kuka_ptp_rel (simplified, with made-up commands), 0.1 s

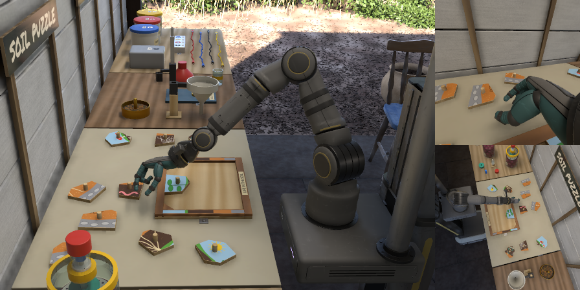R joints 65 35 53 119 -9 -9 32, 562 -56 919, 40 56 -72, 81 -59 -2, 15, tips 12 21 104, 13 59 106, 6 37 62. Torso joints 521. Base. Camera 432 1043 1630, -6 -89 -46, -100 5 3

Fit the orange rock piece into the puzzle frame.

PTP_REL {A1 -9.99, A2 0.78, A3 -6.35, A4 -3.32, A5 12.29, A6 -0.93, A7 -6.74}
